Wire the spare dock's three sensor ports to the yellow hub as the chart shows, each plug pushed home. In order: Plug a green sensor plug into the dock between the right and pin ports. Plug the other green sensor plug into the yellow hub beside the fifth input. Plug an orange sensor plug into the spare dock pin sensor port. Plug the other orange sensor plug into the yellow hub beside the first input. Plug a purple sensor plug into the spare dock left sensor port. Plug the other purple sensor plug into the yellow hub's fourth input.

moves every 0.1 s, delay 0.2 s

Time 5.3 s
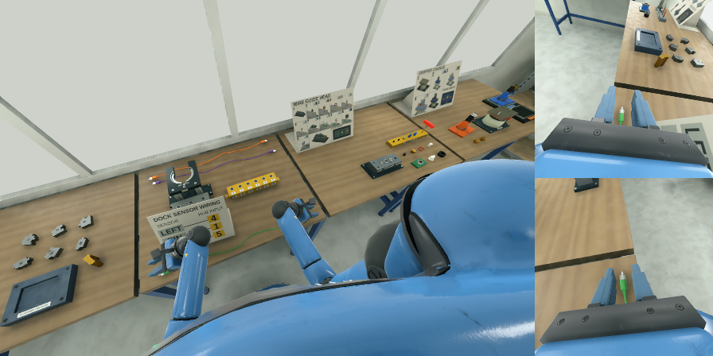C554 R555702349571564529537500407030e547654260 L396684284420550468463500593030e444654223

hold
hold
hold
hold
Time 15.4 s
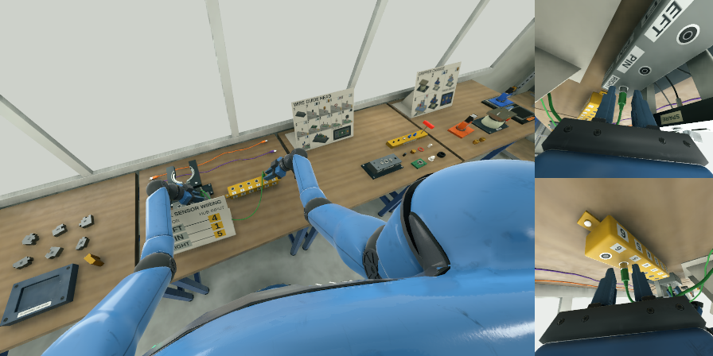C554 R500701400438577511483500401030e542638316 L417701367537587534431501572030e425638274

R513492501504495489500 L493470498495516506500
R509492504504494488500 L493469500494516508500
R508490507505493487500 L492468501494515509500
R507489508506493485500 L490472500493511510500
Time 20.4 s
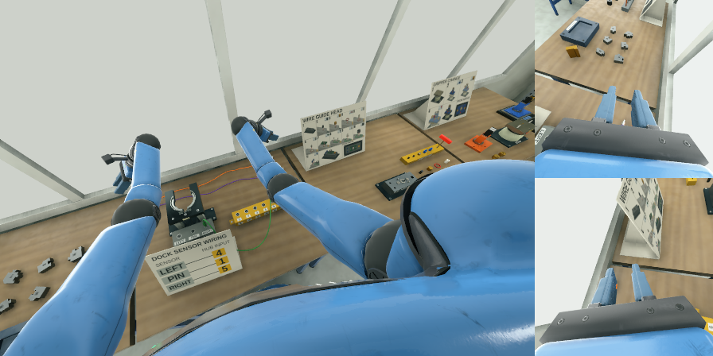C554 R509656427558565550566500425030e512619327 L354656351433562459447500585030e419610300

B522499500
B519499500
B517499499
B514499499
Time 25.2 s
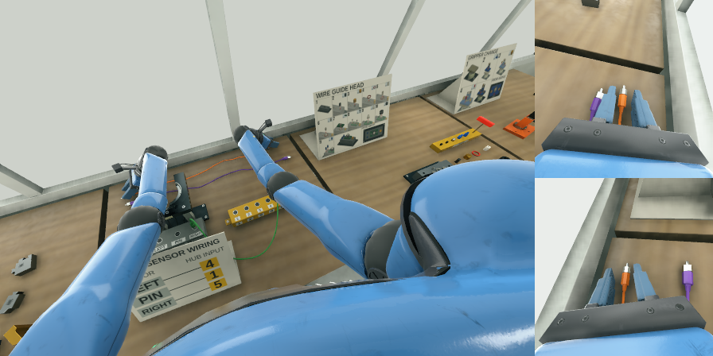C554 R509668427558565549565500424035e512618328 L355668352429562466457500590030e421614298

hold
hold
R500500499500500500465 L500500500500500500470
hold
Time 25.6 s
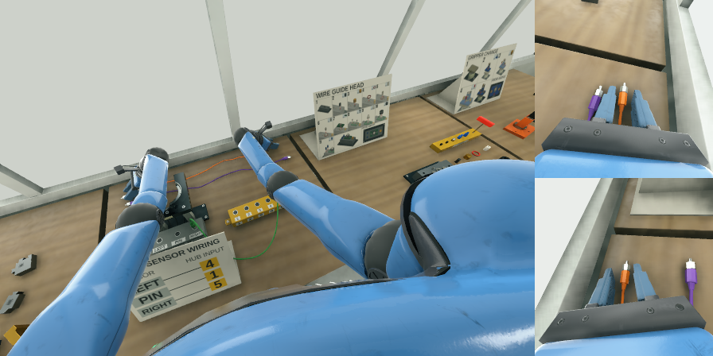C554 R509669427558565550565500424035e512618328 L355669352429562466457500590030e421613298

hold
hold
hold
hold
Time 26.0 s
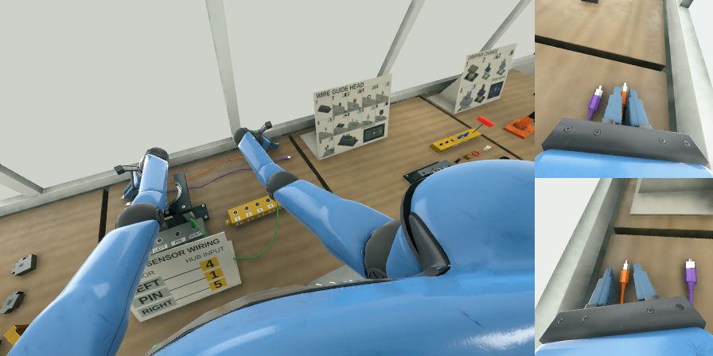C554 R509669427558565550565500424031e512618328 L355669352429562466457500590013e421612298

hold
hold
R500499500 L500499499
R499495500 L502495500
R498491499 L503491500
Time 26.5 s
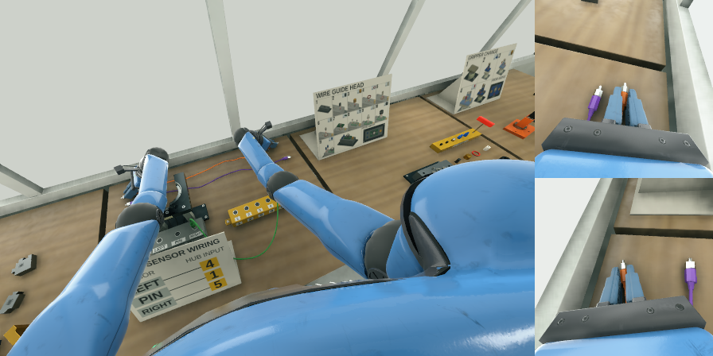C554 R509669427558565550565500424013e512618328 L355669352429562466457500590013e421612298

R498493498 L502493500
hold
R500499500 L500499500
hold
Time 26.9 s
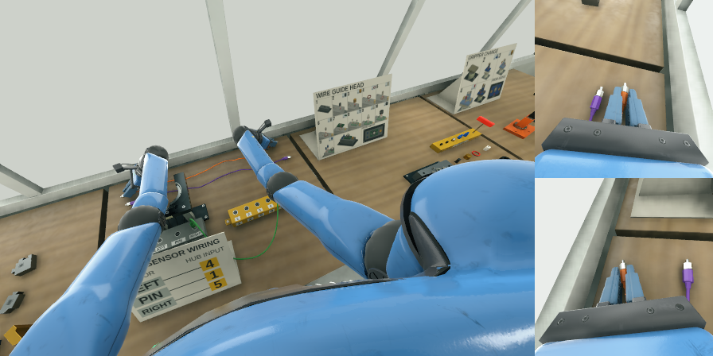C554 R508667426558565550565500424013e512618327 L356667352429562466457500590013e421614297

hold
hold
R500498500 L500498499
R500495500e500496500 L500494499e500497499
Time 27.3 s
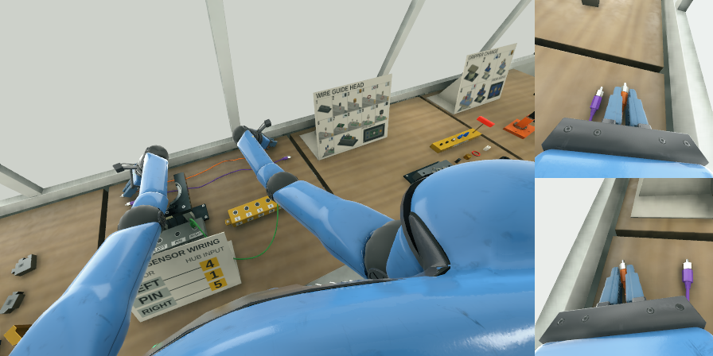C554 R508667426558565550565500424013e512618327 L356667352429562466457500590013e421614298

R500489499e500490500 L500489500e500489500
R501484499e500484499 L500484500e500482500
R501479499e500481500 L501480499e500481499
R501475499e500480499 L501475499e501482498
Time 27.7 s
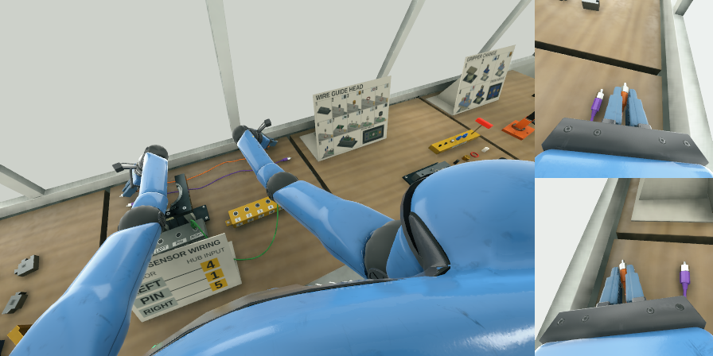C554 R508666426558565550565500424013e512619327 L356666352429562466457500590013e421615297

R500475499e500480499 L500474499e501482499
R500478500e500480500 L500477500e500480500
R500480500e500480500 L500480500e500480500
R500479500e500481500 L500480500e500480500
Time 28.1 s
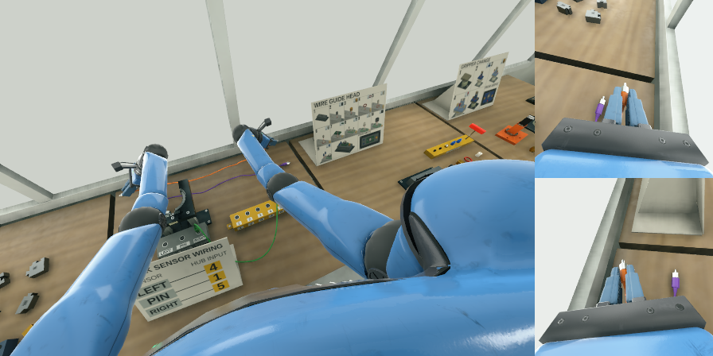C554 R509665426558565550565500424013e512620327 L356665352429562466457500590013e421616297

R500480500e500480500 L500480500e500480500
R500480499e500480500 L500480499e500481500
R500480499e500480500 L500480499e500480500
R500480500e500480500 L500480499e500480500
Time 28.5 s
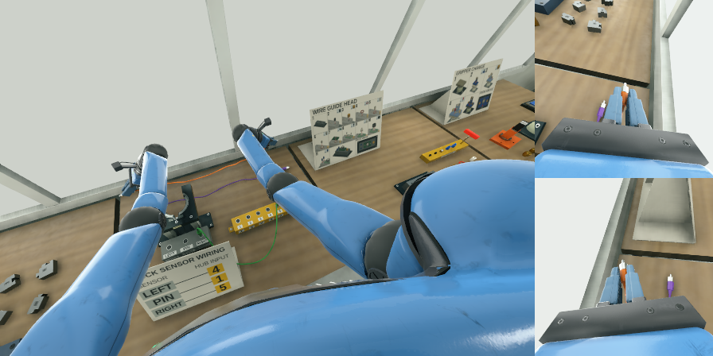C554 R509665426558565550565500424013e512619327 L356665352429562466457500590013e422615297

R500481500e500480500 L500481500e500480500
R501480500e500481500 L500480500e500480500
R501480500e500481500 L500479500e500480500
R500480499e500480500 L500480500e500480500
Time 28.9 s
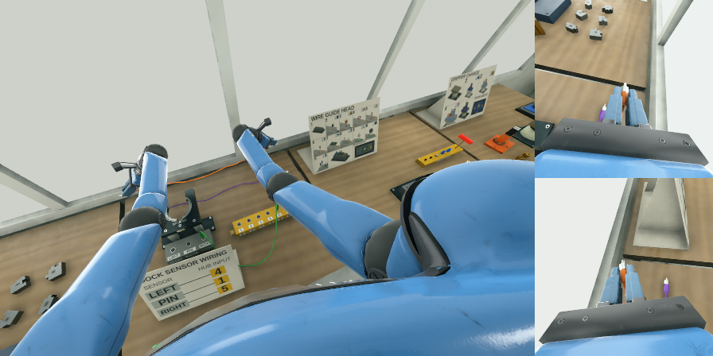C554 R509665427558565550565500424013e512618327 L356665352429562466457500590013e422615297

R500479499e500480500 L500480499e500480500
R500479500e500480500 L500479499e500480500
R500480500e500480500 L500480500e500481500
R500482500e500481500 L500481500e500481500
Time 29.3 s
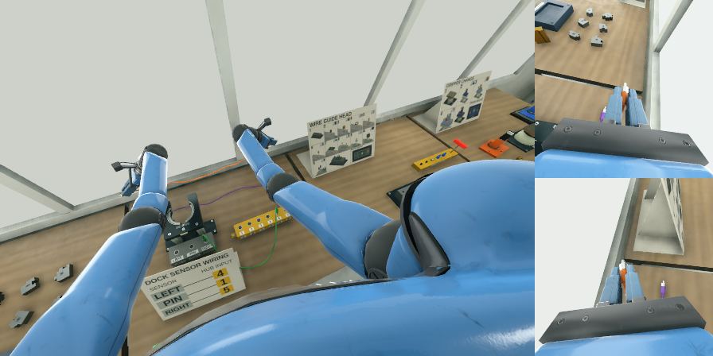C554 R509665426558565550565500424013e512620327 L356665352429562466457500590013e421616297

R500482500e500481500 L500482500e500481500
R500485499e500481500 L501485500e500480501
R500490499e500483500 L501490499e500482501
hold
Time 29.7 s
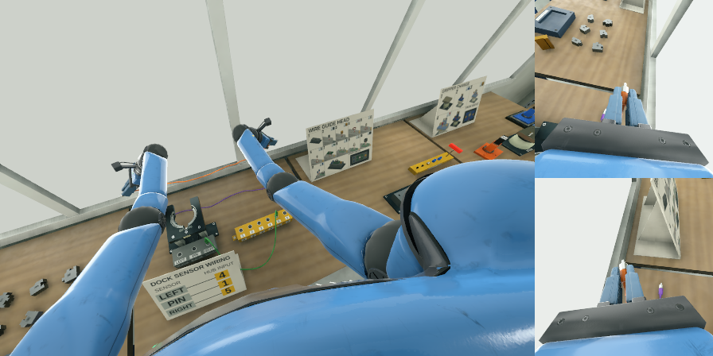C554 R508665427558565550565500424013e512619327 L356665352429562466457500590013e421616297

R501498500 L500499500
hold
hold
hold
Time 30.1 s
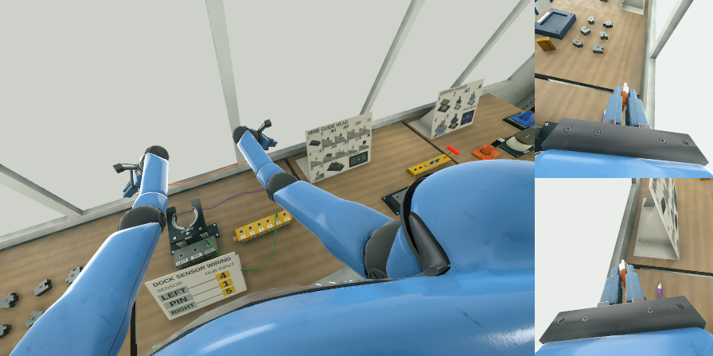C554 R509667427558565550565500424013e512618327 L356667352429562466457500590013e421614298

L500499499
R499499499501500501500 L500499498501500500500
R495498499504501506500 L498501494504498498500
R490496499508503511500 L496504489507495496500
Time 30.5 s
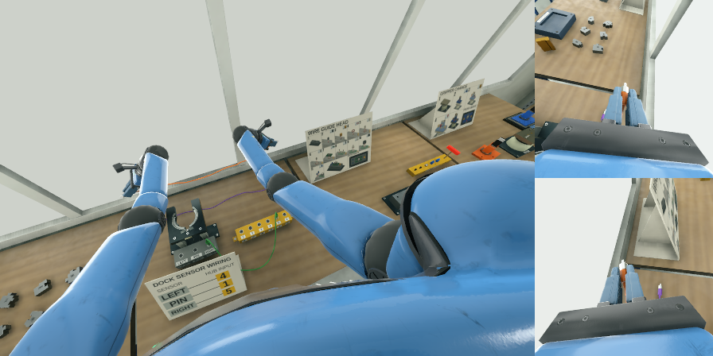C554 R509667426558565550565500424013e512618327 L356667352429562466457500590013e421614297

R487494498511503514500 L495506485508494495500
R487494497511503514500 L496506484508494495500
R488494495510503514500 L497505484508494495500
R489493494510503515500 L499504484509494494500
